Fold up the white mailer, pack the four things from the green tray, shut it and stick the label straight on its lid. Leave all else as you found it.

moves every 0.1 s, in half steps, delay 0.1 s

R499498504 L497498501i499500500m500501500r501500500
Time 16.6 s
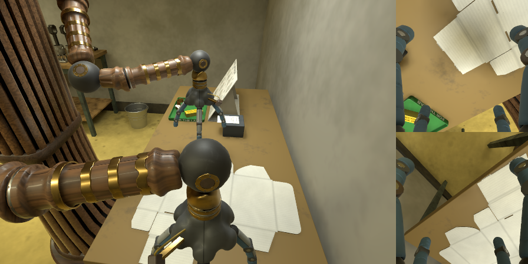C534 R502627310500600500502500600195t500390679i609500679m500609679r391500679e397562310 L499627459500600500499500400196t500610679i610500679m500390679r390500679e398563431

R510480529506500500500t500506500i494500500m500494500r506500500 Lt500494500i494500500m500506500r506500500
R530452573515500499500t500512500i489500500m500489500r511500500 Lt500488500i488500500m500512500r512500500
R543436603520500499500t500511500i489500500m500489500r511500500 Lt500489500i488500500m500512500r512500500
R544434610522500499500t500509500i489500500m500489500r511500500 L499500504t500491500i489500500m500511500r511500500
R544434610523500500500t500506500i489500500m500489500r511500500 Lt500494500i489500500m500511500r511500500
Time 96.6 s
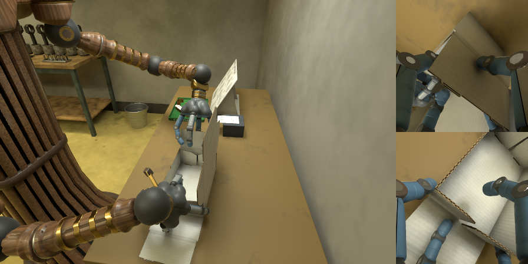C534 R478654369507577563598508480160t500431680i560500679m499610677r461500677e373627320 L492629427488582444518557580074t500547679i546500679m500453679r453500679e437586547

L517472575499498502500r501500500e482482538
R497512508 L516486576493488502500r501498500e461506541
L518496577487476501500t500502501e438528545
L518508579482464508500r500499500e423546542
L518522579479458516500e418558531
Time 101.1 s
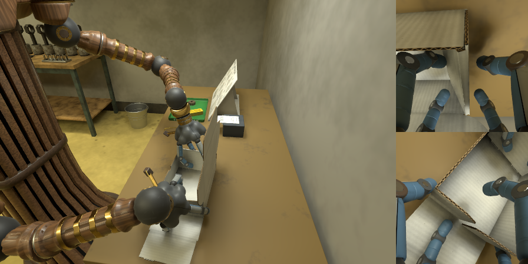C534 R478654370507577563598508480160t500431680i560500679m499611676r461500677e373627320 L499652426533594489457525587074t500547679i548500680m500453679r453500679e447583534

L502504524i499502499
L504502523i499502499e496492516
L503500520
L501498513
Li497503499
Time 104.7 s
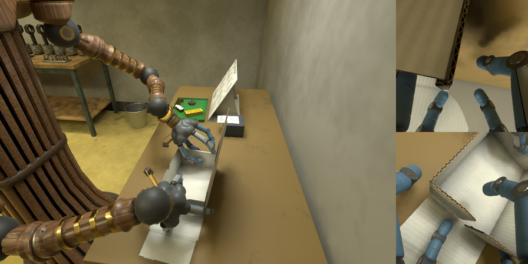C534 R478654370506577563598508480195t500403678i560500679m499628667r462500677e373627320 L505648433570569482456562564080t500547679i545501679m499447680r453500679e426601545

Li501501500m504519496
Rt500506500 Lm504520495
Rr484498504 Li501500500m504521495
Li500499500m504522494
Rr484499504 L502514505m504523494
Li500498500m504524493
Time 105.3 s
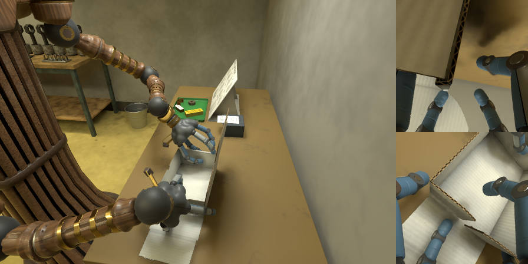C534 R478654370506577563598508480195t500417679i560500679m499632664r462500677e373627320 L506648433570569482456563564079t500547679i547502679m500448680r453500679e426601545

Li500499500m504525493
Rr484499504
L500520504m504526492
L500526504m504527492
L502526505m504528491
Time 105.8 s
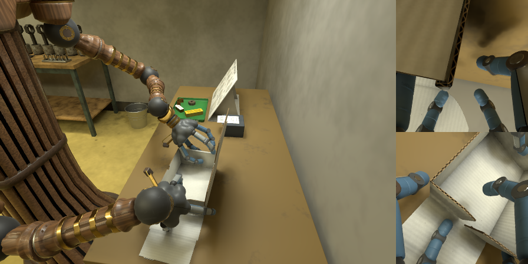C534 R478654370506577564598508480195t500417679i560500679m499632664r462500677e373627320 L506648433571568481456563564079t500547679i547500679m499448680r453500679e426601546

Lm506529491
Lm506530491
Lm506531490
Rr484498504 Lm507532490
Lm507532489
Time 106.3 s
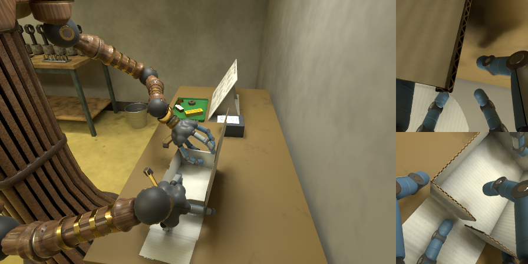C534 R478654370506577564598508480195t500417679i560500679m499632664r462500677e373627320 L506648433571567481457564564079t500547679i547500679m498448680r453500679e425602546

Rr484497504 Lm507533489
Lm508534489
Rt500521500m501495505 Lm508534488
Rt500520502m501485508r484498504 Lm508535488
Rt500517502m501485508 Lm508535488
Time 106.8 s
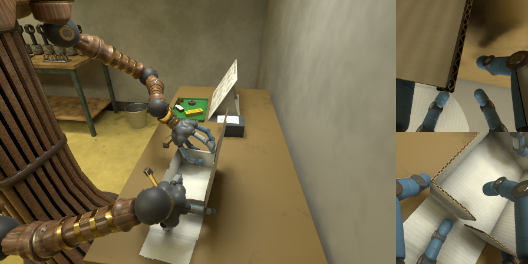C534 R478654370506577564598508480184t500427680i560500679m500630666r462500677e373627320 L506648433571567481457564564078t500547679i547500679m499450679r453500679e425602546

Rt500514503m500484508r484498504
Rt500515502m500484506 Lm508535487
R500512500t500518501m500484506r484496504 Lm509535487
Rt500518500m500484506r484495504 Lm509535487
Rt500517499m499484506r484494504 Lm509536487
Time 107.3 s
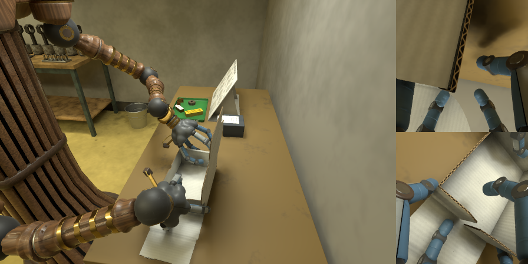C534 R477654370506576564598508481161t500434684i560500679m500614674r462501678e373627320 L506648433571567481457564564077t500547679i547500679m499451679r453500679e426602546

Rm499484505r484493503
Lm509536486
Lm509536486
Lm509537486
hold
L499520504t500502500i502500500m510535486r497500500
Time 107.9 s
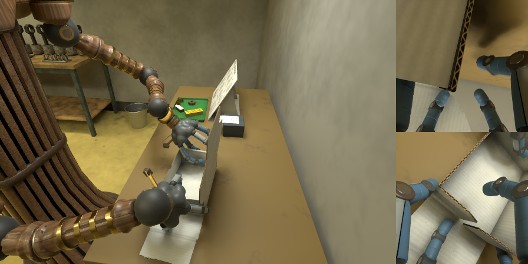C534 R478654370506576565598508481160t500434685i560500679m500613675r462499678e373627320 L506648433571567481457564564076t500547679i547500679m499451679r453500679e426602546

L496500494507498511500e530484483
L493474485510500514500t500502500i502500500m510534486r498500500
L490450488517506528500
L487436489523514541500m504515493
L478442466524516550500m495486507
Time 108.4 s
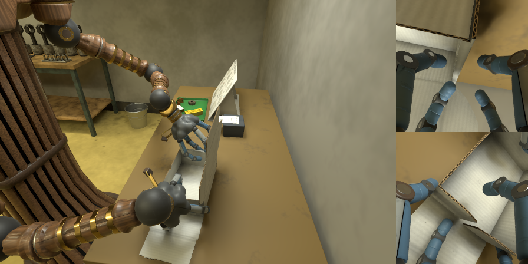C534 R478654370506576564598509481159t500433685i560500679m500612675r462499678e373627320 L504641431561578485450552569047t500549679i549500679m509482667r451500679e433596543

L469460439522516555500m492472512e592426406
L463476420522516555500m492471510e583438386
L462488418519516552500m495481505e564458379
L466510430514512543500e541480396
L476534450510508531500
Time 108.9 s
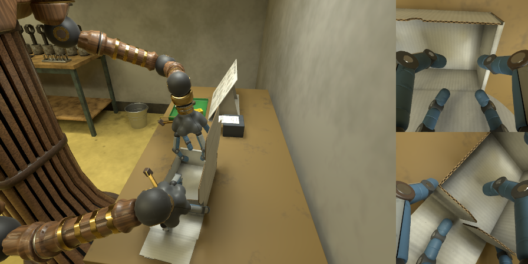C534 R478654370506576565598508481159t500433685i560500679m500612675r462499678e373627320 L495634414516599496446512584077t500549679i549500679m500453679r451500679e455579519

L487560472506504519500
L493578489
L498586499
L497584501498502499500e484534496
L499566502e489522496
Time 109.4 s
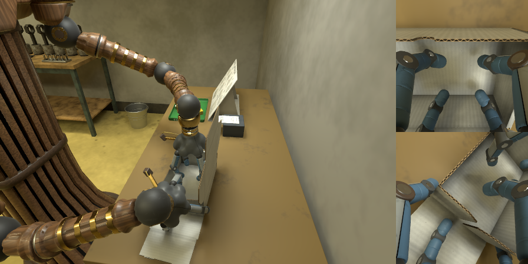C534 R478654370506576564598508481159t500433685i560500679m500612675r462499678e373627320 L492653409503600500448502585079t500549679i549500679m500451679r451500679e455584507

L500546500
L500532500
L499538502
L500540500
Lt500501501m500502500r502500500
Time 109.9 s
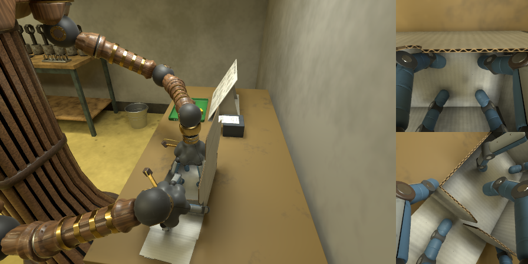C534 R477654370506576564598508481159t500434685i560500679m500613675r461499678e373627320 L492660409502600500448501586078t500549678i549500678m500451679r451500679e454587506

Lt500497500i496500500m500506499r507500499
Lt500493499i490500498m500511497r512499497
Rt500486498m500510494r491502502 Lt500489497i485500496m500516495r517499495
Rt500473497m500513493r485504503 Lm500513496
Rt500471497m500516492r484505504 L501534498t500493499i493501499m500505499r505500498
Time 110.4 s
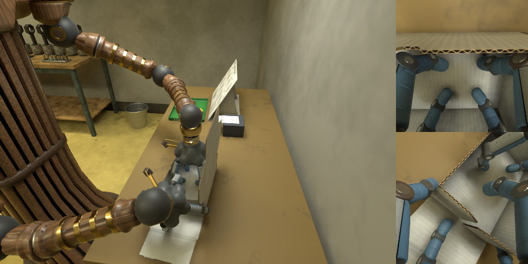C534 R478654370506577564598509481167t500429684i560500679m500616673r462498677e373627320 L491660409500600502448499586064t500546676i540500675m500463675r464500675e454587505

Rt500474495m500512494r484507504 Lt500496502i501500502m500497502r497500502
Rt500489497r484507504 Lt500498502i505500503m500493503r492500503
Rt500498498m500502498r484508503 Lt500499502i507500503m500491503r491500503
Rt500504500 Lt500500502i508500503m500490503r491500502
Lt500501502i509500503m500490503r492500502
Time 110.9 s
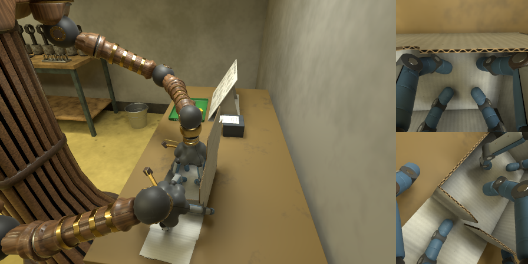C534 R477654370506577564598509480195t500401679i560500679m500630665r462500677e373627320 L491660409500600503448498586062t500546676i537500675m500464674r462500676e454587504

Rr484506504 Li509500503m500490503r492500502
Rr484505504 Lt500501502i509499503
Lt500501502m500491503r494500502
Rr484504504
Rr484503504 Lt500499502i506499503m500494503r497500502
R501508498 Lt500498501i504499502m500497502r499500501
R498498489r484503504 Li503499502
R495486475r484502504 Li504499502
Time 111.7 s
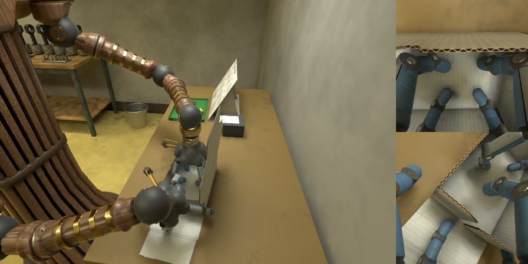C534 R477654370506577564598509480195t500403679i560500679m500629665r461500677e373627320 L491660409501600502448499585067t500547676i539501675m500460675r458500676e454587505

R490472458r484500504 Lm500496502r498500501
R486462446r486498502 Li505499502
R484456441t500505501m500503499r500497500 Lt500499501
R486460446t500511500m500505498r508498498
R492478469t500513500m500505498r511499498
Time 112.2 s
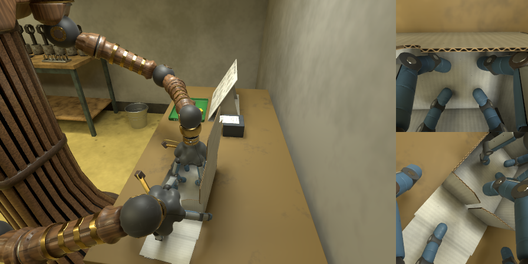C534 R475646359507575565598508480195t500404680i560500679m500630665r444501681e371625316 L491660409501600502448499585067t500547676i539501675m500461675r458500676e454587505

Rt500510499m500505498r508500498 Lt500498501i504499502m500496502r499500501
Rt500506499m500504498 Lt500497501i503499502m500497502r500500501
Rt500504499
Rt500502500
hold
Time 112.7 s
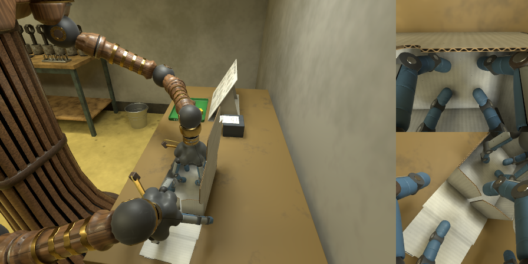C534 R474643355507575565598509480195t500420679i560500679m500638662r455500679e371624314 L491660409501600502448499585067t500547676i539501675m500461675r458501676e454587505

R502502501
Lt500498501i504499502m500496502r499499501
R502502501 Lr498500501
Li505499502m500495502
hold
Rt500503500i498500500m500499501r496500500
Rt500524500i493500500m500490508r493500500
Ri493500500m500485509
Rt500521499m500485509
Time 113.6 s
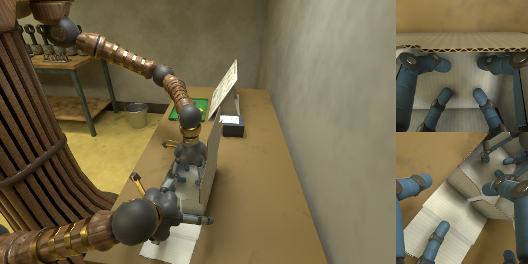C534 R474644355507575565598509480189t500427679i558500679m500636664r452500679e371624314 L491660409501600502448499585067t500547676i539501675m500461675r458500677e454587505

Rm500484508
Rm500484507
Rm500484507
Rm500483506
Rm500483505
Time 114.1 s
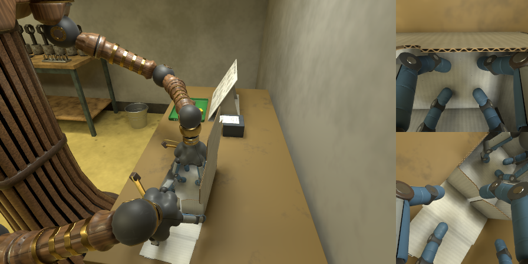C534 R474644355507575565598509480143t500447679i553500679m500611677r448500679e371624314 L491660409501600502448499585067t500547676i539501675m500461675r458500676e454587505

Rm500483504
Rm500483503
Rm500483502
Rm500483502
Rm500489501r501500500
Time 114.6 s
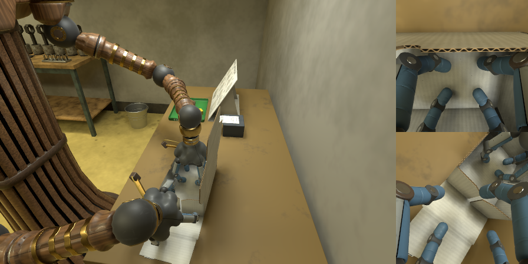C534 R474644355507575565598509480118t500448679i553500679m500585683r448500679e371624314 L491660409501600502448499585067t500547676i539501675m500461675r458500676e454587505

R500502487494492487500t500504500i495500500m500513495r505500500
R502504467484482468500m500512495e477502487
R500506453477474457500t500504501i495500500m500505496e465504485
R499508451474472454500t500503500m500494498e460508492
R500508453472472455500t500502500m500490499e458512497
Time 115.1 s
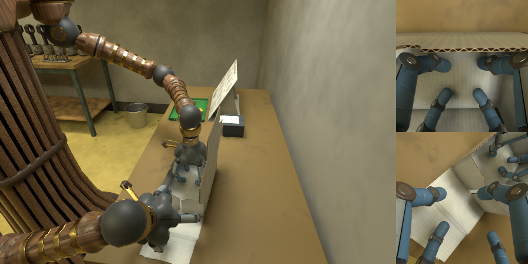C534 R474645348515579559599487492115t500451679i548500679m500586680r452500679e367625312 L491660409501600502448499585067t500547676i539501675m500461675r458500676e454587505

R500508453471472457500m500489500e460512500
R500508453468472458500m500488500e459512502
R501508451468472460500m500488500e458512504
R501508451465472462500m500488500e459514506
R500510453465472463500m500488500e456516509
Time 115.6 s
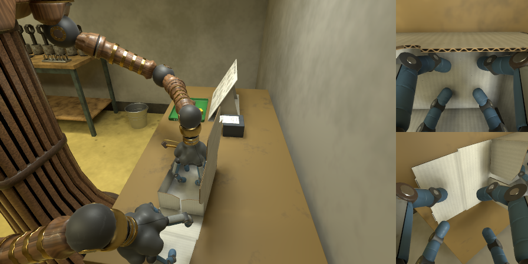C534 R475647334535583543583451527097t500453679i547500679m500570679r453500679e355628312 L491660409501600502448499585067t500547676i539501675m500461675r458500676e454587505

R499506468474480473500m500488500
R501502485488492487500m500488500
Rm500488500
Rt500503499i496500499m500498499r505500499
Rt500506498i491500497m500496498r510500497
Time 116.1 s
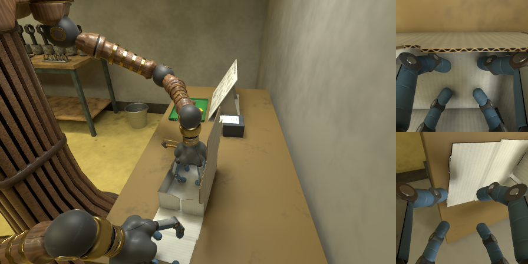C534 R476648326547582534566442548079t500453679i547500679m500552679r453500679e348631314 L491660409501600502448499585067t500547676i539501675m500461675r458500676e454587505

Rt500499500i501500500m500497500r500501500
R501506503t500497501r496500501
R504530508i505500502
R506548513500498500500
R507534515r499500500
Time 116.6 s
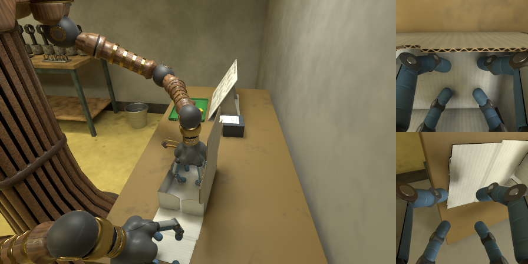C534 R476651327547582534566442548074t500454679i546500679m500547679r454500679e348632316 L491660409501600502448499585067t500547676i539501675m500461675r458500676e454587505

R506510517
R507504522
R505502521t500495502
R502492511503500497500
R500480511507500492500t500495502
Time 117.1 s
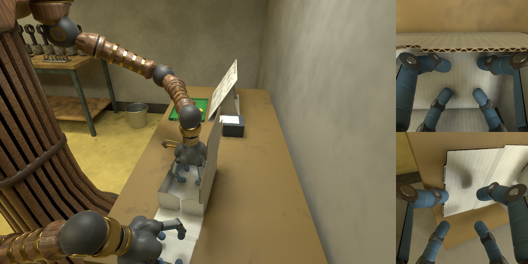C534 R477655330546582534566443549072t500456678i547500679m500547679r453500679e348633318 L491660409501600502448499585067t500547676i539501675m500461675r458501676e454587505

R497474509510500491500
R496468511510500489500 Lt500497501i503499502m500496502r499499501
R497466514510502489500t500502500e487508512
R499466519512502490500t500504499
R500464528512500490500t500505499
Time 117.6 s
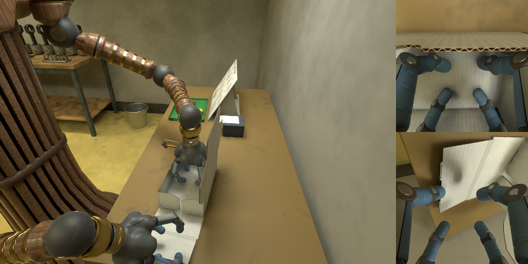C534 R477647331554575538560434546079t500448680i547500679m500547679r453500679e345635321 L491660409501600502448499586067t500547676i539501675m500461675r458501676e454587505

R504464536510500491500t500506499
R507470543t500506499
R510478542507500498500t500505499
R510492531
Rt500499501 Lt500498501i504499502r498499501
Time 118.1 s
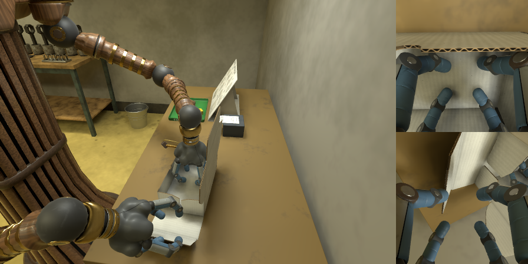C534 R477638337557571541556429543071t500456678i547500679m500547679r453500679e346635322 L491660409501600502448499586067t500547676i539501675m500461675r458501677e454587505

Rt500496502 Li505499502m500495502
Rt500494503
Rt500493503 Lr497500501
Rt500492503
R499512491499482504500t500491503e512486474
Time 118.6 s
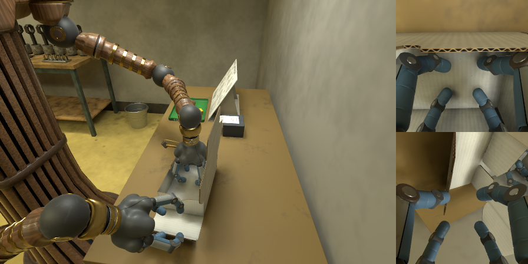C534 R478637338557570542556429542069t500459677i547500679m500547679r453500679e346635322 L491660409501600502448499586067t500547676i539501675m500461675r458500676e454587505

R490522471492456510500t500491503e529456428
R485528460488444510500e537438407
R485538465488442510500t500499500 Li504499502m500496502r499500501
R487550484488442510500t500503499
R489556502489444507500t500504498
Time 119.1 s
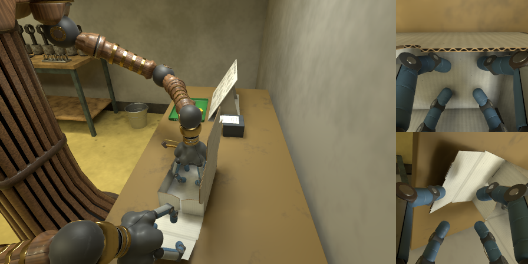C534 R474644332533577554540437566079t500449681i547500679m500547679r453500679e354624306 L491660409501600502448499585067t500547676i539501675m500461675r458500676e454587505

R495542526492460504500t500504499 Lm500496502
R502522546495480502500t500502499
R509508557
R512502560498498499500
R512492554
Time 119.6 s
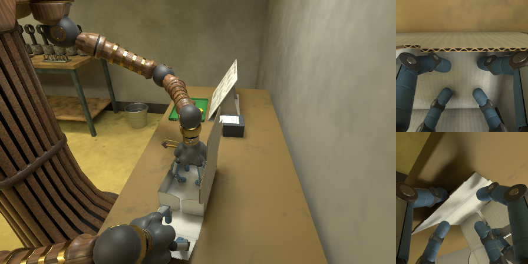C534 R473654340513582556519442579074t500453679i547500679m500547679r453500679e362619303 L491660409501600502448499585067t500547676i539501675m500461675r458500676e454587505

R510484542e515496501
R508472531t500501500
R506460519
R505454517
R507454522
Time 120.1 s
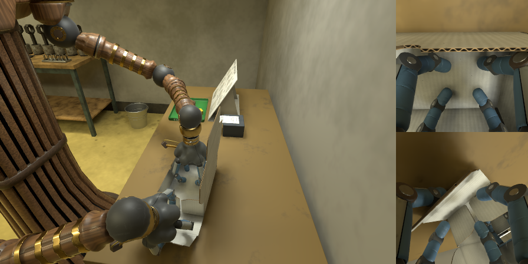C534 R475648350513582556519443580076t500452679i547500679m500547679r453500679e366619303 L491660409501600502448499585067t500547676i539501675m500461675r458500676e454587505

R507458526
R507462528t500503499
R508468531
R510472531
R509472533t500503500
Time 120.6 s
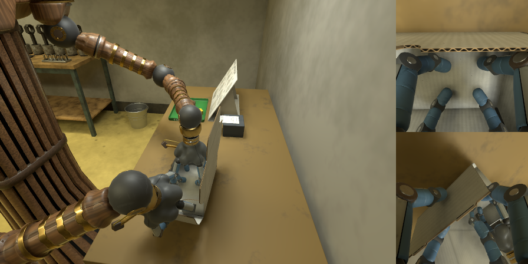C534 R477637357513582556519443580075t500452679i547500679m500547679r453500679e371616302 L491660409501600502448499585067t500547676i539501675m500461675r458500676e454587505

R508474535
R509478538e522488499
R511480540t500503499
R511490540
R511504540
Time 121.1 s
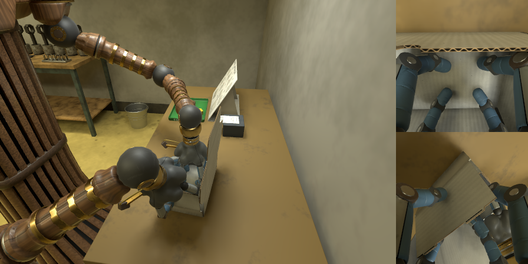C534 R479630366513582555519443580075t500452680i547500679m500547679r453500679e377613303 L491660409501600502448499585067t500547676i539501675m500461675r458500676e454587505

R507510528t500504499
R503510516t500503499r500498500
hold
Rr501497500
Rt500501500
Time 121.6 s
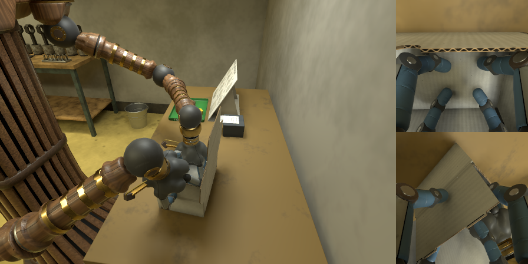C534 R480630372514582555518443580072t500455678i547500679m500547679r453501679e380613305 L491660409501600502448499585067t500547676i539501675m500461675r458500676e454587505

Rt500500501
R500500496
R494478470r501498500
R487460444t500500499
R483462432t500501499
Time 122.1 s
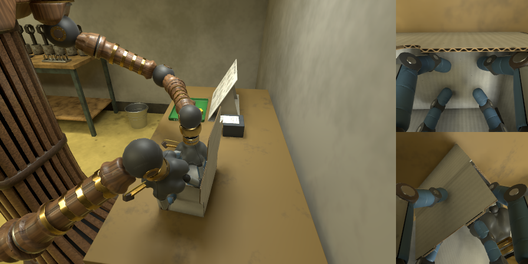C534 R480628369513582555518443580074t500453680i547500679m500547679r454499679e379612304 L491660409501600502448499585067t500547676i539501675m500461675r458500676e454587505

R480476427502504501500r500501500e475488469
R481488425507512498500
R482498423514524497500t500499500
R481510425522536499500
R482524423528544506500
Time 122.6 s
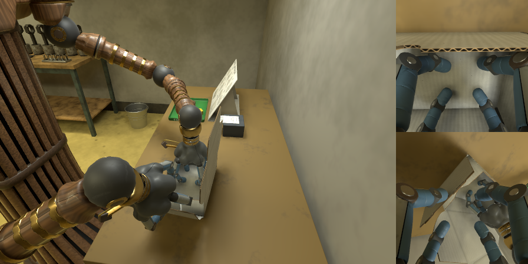C534 R475622349521578559525438574074t500454679i547500679m500547679r454499679e368614298 L491660409501600502448499585067t500547676i539501675m500461675r458500676e454587505

R487542425532540518500
R491552426534532530500e476512506
R492558424535528537500e489498496
R492552431532526533500e495498496 Lr498500501
R497530463518516520500e498500499
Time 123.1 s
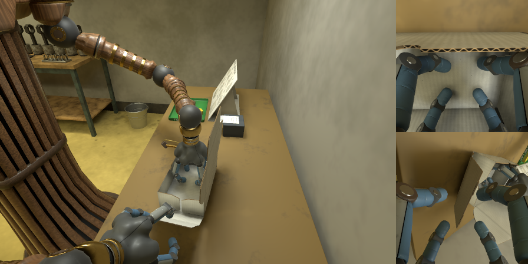C534 R472633328529564571560430538075t500453679i547500679m500547679r454500679e357621303 L491660409501600502448499585067t500547676i539501675m500461675r458500676e454587505

R499510491e501500498
R500500504e501498498
hold
hold
R499506502
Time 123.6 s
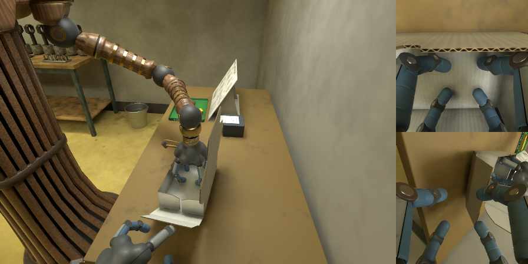C534 R471637323529560574569433528075t500453679i547500679m500547679r454500679e356621303 L491660409501600502448499585067t500547676i539501675m500461675r458500676e454587505

R495534507
R493562514
R500558530
R507536545498502499500
R511512555
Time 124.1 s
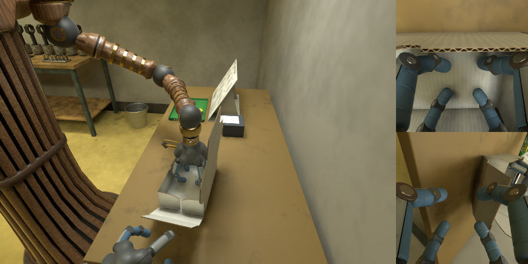C534 R471647327529560574569433528075t500453679i547500679m500547679r454500679e354627310 L491660409501600502448499586067t500547676i539501675m500461675r458501676e454587505

R513492556e504506512
R514474550497500501500
R511464545495500502500
R512466549495500502500
R512474554493502502500
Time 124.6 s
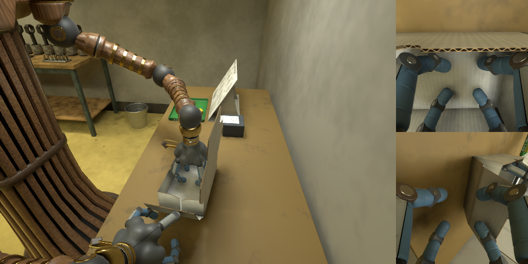C534 R473644340529563572569434530074t500453679i547500679m500547679r454500679e356628311 L491660409501600502448499586067t500547676i539501675m500461675r458500676e454587505

R514482559493502502500
R516488559495502502500
R517492558495504502500
R517498553495508502500e511506510
R522502544498520506500e505510517
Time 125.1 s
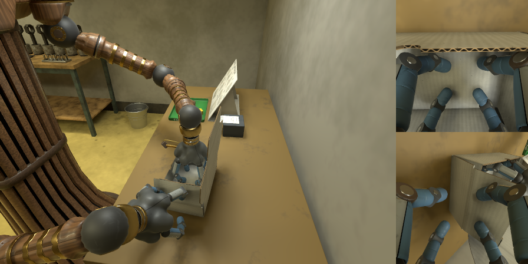C534 R477639355529568568571438532074t500453679i546500679m500547679r454500679e360628314 L491660409501600502448499586067t500547676i539501675m500461675r458500676e454587505

R527506538497530508500
R524510539486526503500i501501500
R519512541475520499500
R516514538468514494500
R513514528463508495500i504501502
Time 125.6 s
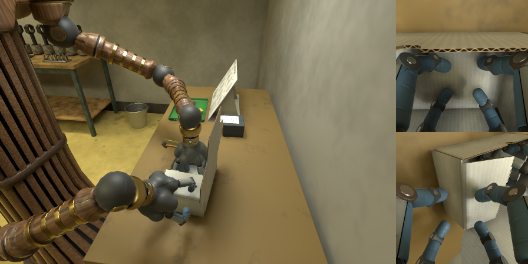C534 R483640365539575553579443523074t500453679i544500677m500547679r454500679e362631319 L491660409501600502448499586067t500547676i539501675m500461675r458500676e454587505

R510512519463506497500i504500502
R508512514463502497500i503499501
R506514513463498501500i502498501e537478482
R505514510464496506500
R504518508465492508500i501497501
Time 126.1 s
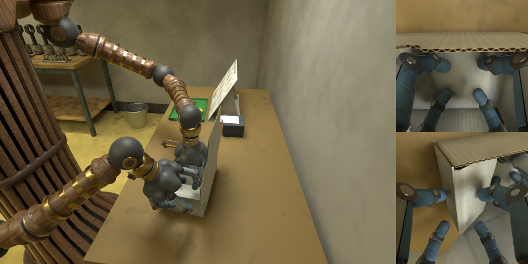C534 R485644370542588522578453540074t500453679i548502679m500547679r454500679e371626317 L491660409501600502448499585067t500547676i539501675m500461675r458500676e454587505

R500522504465492508500i500496500
R498526499467492507500
R496528494471490509500i499496500
R493526485476492508500
R489522479482496504500
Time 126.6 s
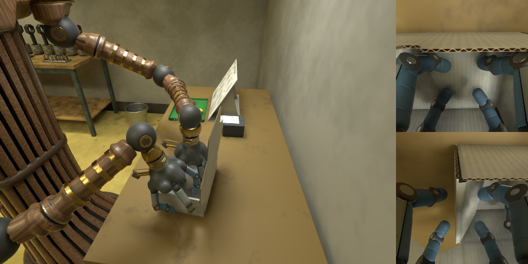C534 R485650369535594499577471557074t500453679i548501679m500547679r454500679e379621315 L491660409501600502448499585067t500547676i539501675m500461675r458500676e454587505

R490512475491498501500i499496500
R492504476
R495504475i496492499
R495504473i493490499e490494486
R496504477i491487498
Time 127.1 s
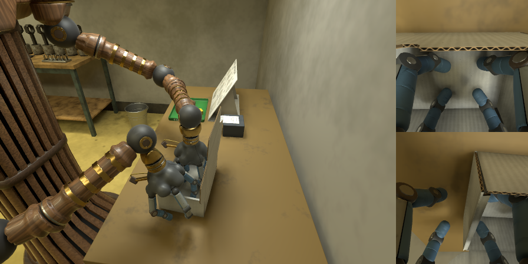C534 R483652364534594493577476560075t500453679i554511680m501548679r454500679e378621314 L491660409501600501448499585067t500547676i539500675m500460675r458500676e454587505

Ri488483498m497496499
Ri485481497m496495499
Ri483479497m495494499
Ri482478496m495493499
R499504480i481477495m495493499 Lt500500502i505500502m499496502
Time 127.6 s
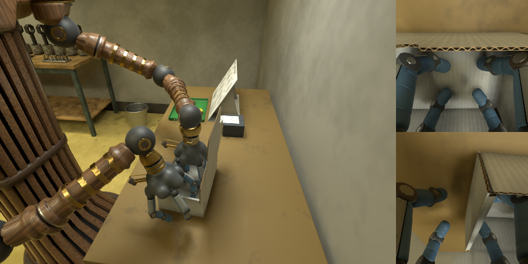C534 R483652363534594494577476560078t500453679i555513680m502550679r454500679e377620312 L491660409501600501448500585067t500546676i540500675m501459676r458499676e454587505

R496504475i480476495 Lr497501501
R495504473i480475494m496494499 Li505501503m499496502r496501502
R495504473i478474493 Lt500504503i506501503
Ri478473493 Lm498496502r495502502
R498504482i478474492 Li506502503r494502502
